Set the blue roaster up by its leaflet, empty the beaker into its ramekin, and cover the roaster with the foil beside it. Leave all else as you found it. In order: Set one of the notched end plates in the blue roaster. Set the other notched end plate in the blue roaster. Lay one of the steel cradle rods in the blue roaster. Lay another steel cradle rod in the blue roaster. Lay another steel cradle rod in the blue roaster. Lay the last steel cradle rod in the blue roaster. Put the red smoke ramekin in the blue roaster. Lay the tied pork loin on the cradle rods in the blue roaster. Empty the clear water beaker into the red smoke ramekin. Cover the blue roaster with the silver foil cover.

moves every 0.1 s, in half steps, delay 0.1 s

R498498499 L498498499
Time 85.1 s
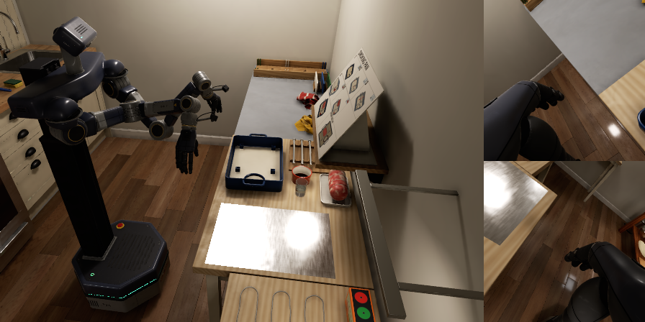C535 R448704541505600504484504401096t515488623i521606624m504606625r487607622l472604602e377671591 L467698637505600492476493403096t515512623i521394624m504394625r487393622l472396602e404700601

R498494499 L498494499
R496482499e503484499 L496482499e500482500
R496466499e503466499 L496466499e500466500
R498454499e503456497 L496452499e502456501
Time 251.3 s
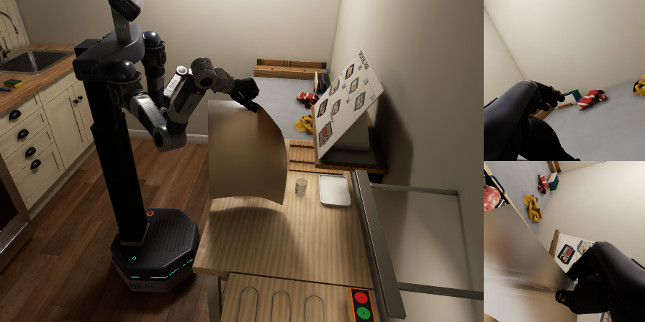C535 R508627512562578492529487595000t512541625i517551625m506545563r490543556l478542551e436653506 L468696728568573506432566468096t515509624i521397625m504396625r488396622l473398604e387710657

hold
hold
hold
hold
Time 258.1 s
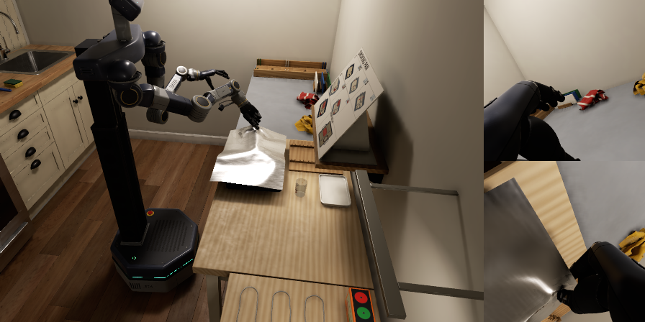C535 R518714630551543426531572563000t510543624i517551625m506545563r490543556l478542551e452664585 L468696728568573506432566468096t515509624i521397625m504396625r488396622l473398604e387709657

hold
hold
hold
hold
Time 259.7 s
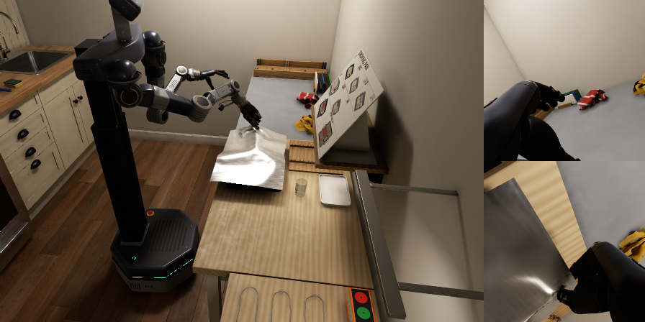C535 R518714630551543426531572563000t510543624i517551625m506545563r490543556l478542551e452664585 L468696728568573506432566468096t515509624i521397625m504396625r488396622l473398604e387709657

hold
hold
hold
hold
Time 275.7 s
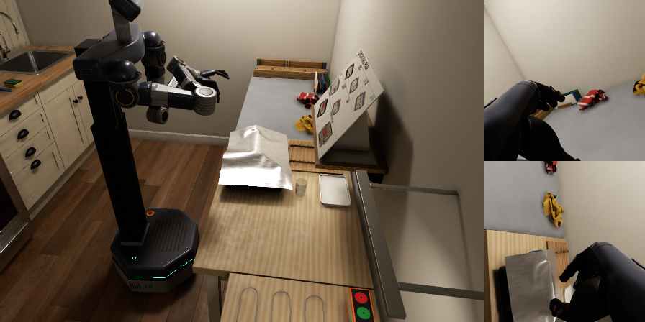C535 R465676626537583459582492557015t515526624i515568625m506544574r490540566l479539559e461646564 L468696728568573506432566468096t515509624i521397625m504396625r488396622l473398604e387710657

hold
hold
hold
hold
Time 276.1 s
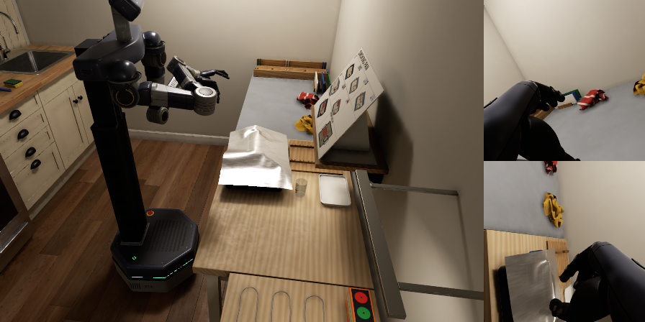C535 R465676626537583459582492557015t515526624i515568625m506544574r490540566l479539559e461646564 L468696728568573506432566468096t515509624i521397625m504396625r488396622l473398604e387710657

hold
hold
hold
hold
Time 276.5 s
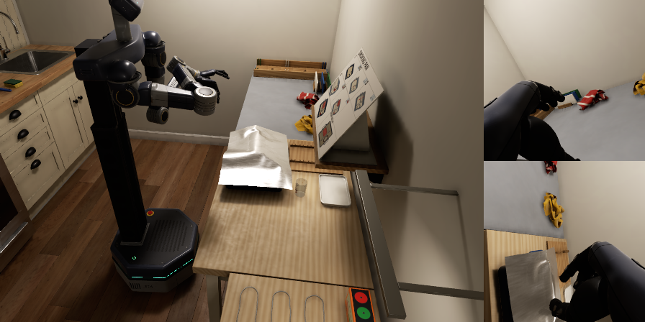C535 R465676626537583459582492557015t515526624i515568625m506544574r490540566l479539559e461646564 L468696728568573506432566468096t515509624i521397625m504396625r488396622l473398604e387710657

hold
hold
hold
hold
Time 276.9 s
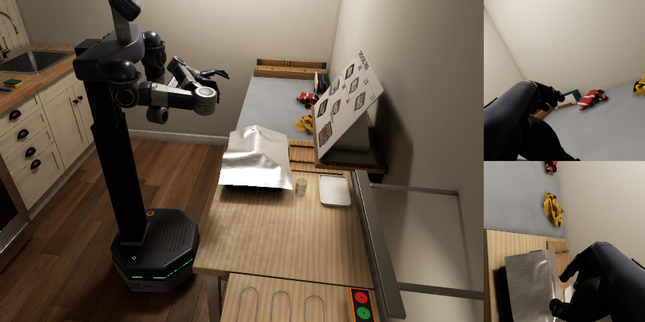C535 R465676626537583459582492557015t515526624i515568625m506544574r490540566l479539559e461646564 L468696728568573506432566468096t515509624i521397625m504396625r488396622l473398604e387710657

hold
hold
hold
hold
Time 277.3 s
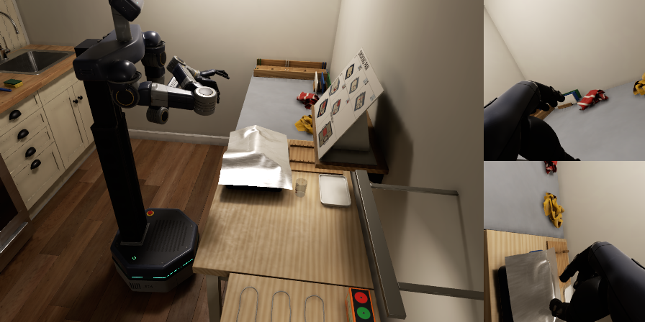C535 R465676626537583459582492557015t515526624i515568625m506544574r490540566l479539559e461646564 L468696728568573506432566468096t515509624i521397625m504396625r488396622l473398604e387710657

hold
hold
hold
hold
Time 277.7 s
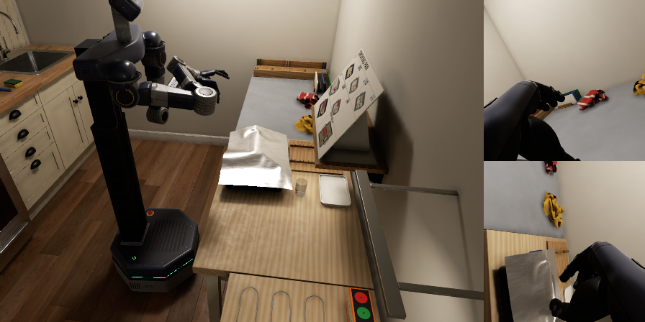C535 R465676626537583459582492557015t515526624i515568625m506544574r490540566l479539559e461646564 L468696728568573506432566468096t515509624i521397625m504396625r488396622l473398604e387710657

hold
hold
hold
hold
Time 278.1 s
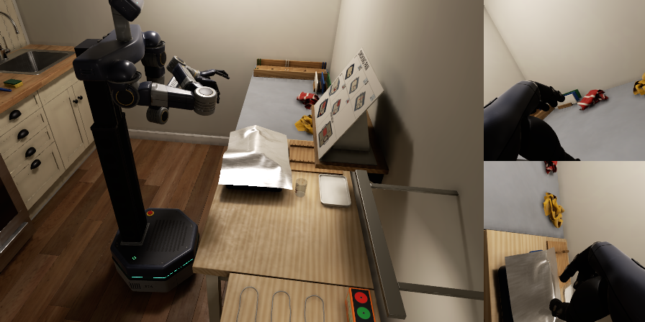C535 R465676626537583459582492557015t515526624i515568625m506544574r490540566l479539559e461646564 L468696728568573506432566468096t515509624i521397625m504396625r488396622l473398604e387710657

hold
hold
hold
hold
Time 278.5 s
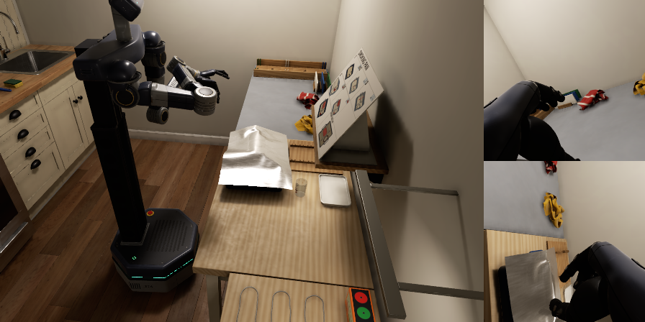C535 R465676626537583459582492557015t515526624i515568625m506544574r490540566l479539559e461646564 L468696728568573506432566468096t515509624i521397625m504396625r488396622l473398604e387710657

hold
hold
hold
hold
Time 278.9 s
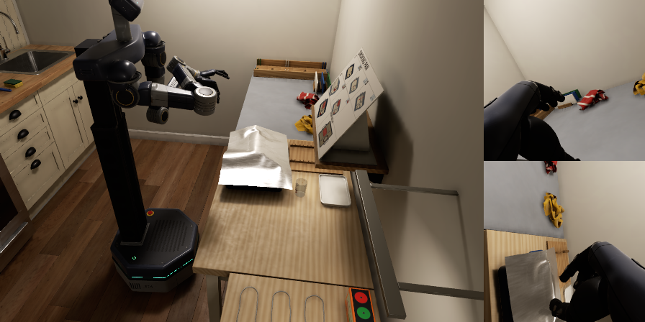C535 R465676626537583459582492557015t515526624i515568625m506544574r490540566l479539559e461646564 L468696728568573506432566468096t515509624i521397625m504396625r488396622l473398604e387710657

hold
hold
hold
hold
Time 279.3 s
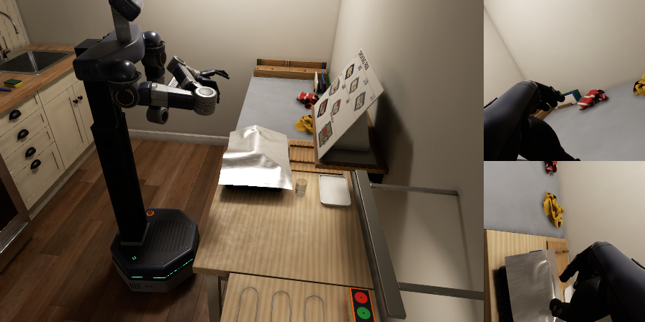C535 R465676626537583459582492557015t515526624i515568625m506544574r490540566l479539559e461646564 L468696728568573506432566468096t515509624i521397625m504396625r488396622l473398604e387710657

hold
hold
hold
hold
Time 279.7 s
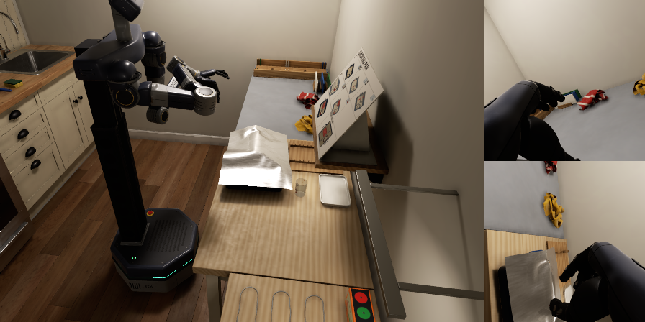C535 R465676626537583459582492557015t515526624i515568625m506544574r490540566l479539559e461646564 L468696728568573506432566468096t515509624i521397625m504396625r488396622l473398604e387710657

hold
hold
hold
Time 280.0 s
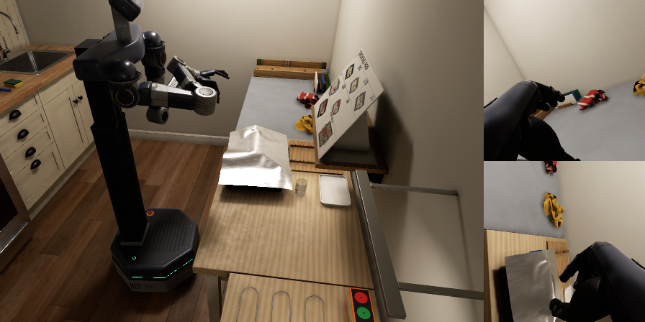C535 R465676626537583459582492557015t515526624i515568625m506544574r490540566l479539559e461646564 L468696728568573506432566468096t515509624i521397625m504396625r488396622l473398604e387710657

hold
hold
hold
hold
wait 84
done
